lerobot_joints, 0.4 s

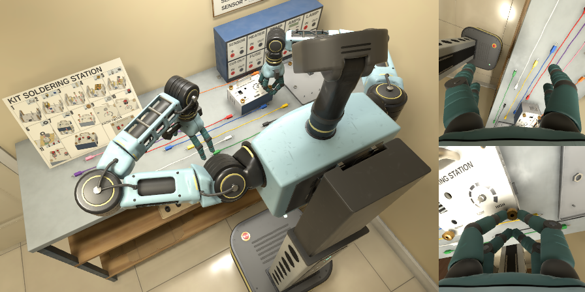R joints 83 42 -89 98 89 -89 161, 470 -161 89, -8 3 -100, -27 -96 0, 12, tips 18 -13 130, 19 15 131, -19 6 131, -19 -5 132. L joints 145 78 -125 143 -69 94 83, 298 244 216, 0 0 -100, 94 35 1, 112, tips 19 66 131, 19 -66 131, -19 -66 131, -19 66 131. Torso joints 663. Base. Camera -211 353 963, 51 -20 -84, -43 -90 -5
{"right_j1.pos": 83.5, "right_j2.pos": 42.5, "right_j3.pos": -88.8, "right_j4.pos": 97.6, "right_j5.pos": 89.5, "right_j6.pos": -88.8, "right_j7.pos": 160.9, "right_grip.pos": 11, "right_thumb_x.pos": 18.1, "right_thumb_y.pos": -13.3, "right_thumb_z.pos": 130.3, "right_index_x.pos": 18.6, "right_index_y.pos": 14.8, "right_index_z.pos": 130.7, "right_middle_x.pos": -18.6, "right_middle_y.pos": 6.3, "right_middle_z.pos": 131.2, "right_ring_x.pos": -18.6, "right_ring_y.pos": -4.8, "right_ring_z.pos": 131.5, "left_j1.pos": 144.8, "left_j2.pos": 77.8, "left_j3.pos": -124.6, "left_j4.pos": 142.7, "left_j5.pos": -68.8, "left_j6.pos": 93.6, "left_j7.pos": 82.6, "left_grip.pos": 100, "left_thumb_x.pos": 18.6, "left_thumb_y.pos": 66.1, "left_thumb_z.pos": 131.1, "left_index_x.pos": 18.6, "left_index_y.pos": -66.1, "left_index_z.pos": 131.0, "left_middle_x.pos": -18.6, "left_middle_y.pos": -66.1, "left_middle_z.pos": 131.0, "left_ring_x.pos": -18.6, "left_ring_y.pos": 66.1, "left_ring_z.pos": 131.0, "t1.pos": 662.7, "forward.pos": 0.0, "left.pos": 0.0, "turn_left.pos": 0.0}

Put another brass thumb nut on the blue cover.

{"right_j1.pos": 83.4, "right_j2.pos": 42.5, "right_j3.pos": -88.8, "right_j4.pos": 97.6, "right_j5.pos": 89.5, "right_j6.pos": -88.7, "right_j7.pos": 160.7, "right_grip.pos": 22, "right_thumb_x.pos": 18.1, "right_thumb_y.pos": -20.4, "right_thumb_z.pos": 130.7, "right_index_x.pos": 18.6, "right_index_y.pos": 22.6, "right_index_z.pos": 131.0, "right_middle_x.pos": -18.6, "right_middle_y.pos": 15.8, "right_middle_z.pos": 131.2, "right_ring_x.pos": -18.6, "right_ring_y.pos": -15.3, "right_ring_z.pos": 131.6, "left_j1.pos": 144.8, "left_j2.pos": 77.8, "left_j3.pos": -124.6, "left_j4.pos": 142.7, "left_j5.pos": -68.8, "left_j6.pos": 93.6, "left_j7.pos": 82.6, "left_grip.pos": 100, "left_thumb_x.pos": 18.6, "left_thumb_y.pos": 66.1, "left_thumb_z.pos": 131.0, "left_index_x.pos": 18.6, "left_index_y.pos": -66.1, "left_index_z.pos": 131.0, "left_middle_x.pos": -18.6, "left_middle_y.pos": -66.1, "left_middle_z.pos": 131.0, "left_ring_x.pos": -18.6, "left_ring_y.pos": 66.1, "left_ring_z.pos": 131.0, "t1.pos": 662.7, "forward.pos": 0.0, "left.pos": 0.1, "turn_left.pos": 0.0}
